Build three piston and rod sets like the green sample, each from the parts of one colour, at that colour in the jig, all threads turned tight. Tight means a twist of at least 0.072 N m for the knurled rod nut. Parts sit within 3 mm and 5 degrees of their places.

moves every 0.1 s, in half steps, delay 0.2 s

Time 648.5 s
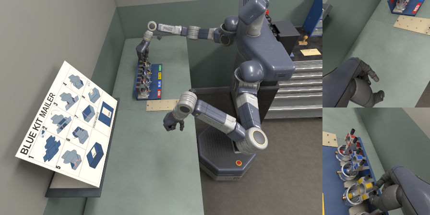C551 R449731556497600497428495431003t515534625i516560625m506544574r490541566l478540559e541702583 L500710387523597489586474457012t515473624i515435625m507457574r490460566l478461560e573687351

Rt490502500i509499500
Rt488505500i511495500
Rt492507500i508494500
Rt498507500i502493500
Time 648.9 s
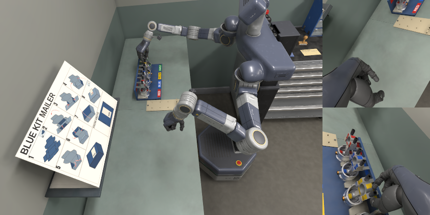C551 R449731556496600497428495431007t509532625i522563625m506544574r490541566l478540559e541702583 L500710387523597489586474457012t515473624i515435625m507457574r490460566l478461560e573687351

Rt504508499i497492499
Rt507508499i495492498
Rt507504500i497496499
Ri497497499
